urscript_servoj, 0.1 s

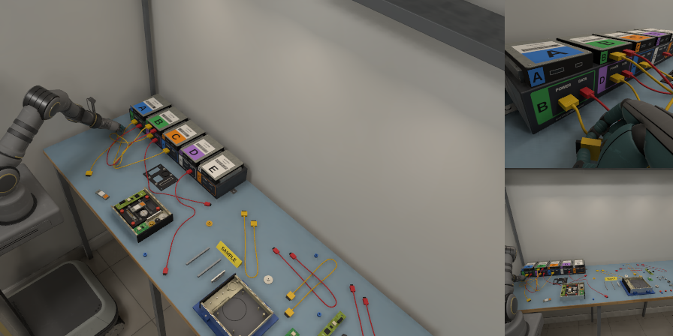R joints -12 50 26 97 78 -50 6, 579 205 21, 56 36 -75, 45 -89 -9, 0, tips 14 30 91, 15 46 93, 6 37 54. Torso joints 564. Base. Camera -26 -1078 1203, 54 45 -72, 71 -70 10
servoj([-0.2020, 0.8662, 0.4495, 1.6984, 1.3651, -0.8693, 0.1049])
rq_move(255)
set_thumb([0.014, 0.030, 0.091])
set_index([0.015, 0.046, 0.093])
set_middle([0.006, 0.037, 0.054])
set_torso([0.564])
set_base([0.000, 0.000, 0.0000])

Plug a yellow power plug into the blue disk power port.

servoj([-0.2366, 0.9050, 0.4195, 1.6963, 1.2918, -0.8957, 0.1513])
rq_move(253)
set_thumb([0.015, 0.038, 0.087])
set_index([0.017, 0.037, 0.088])
set_base([0.000, 0.000, 0.0001])
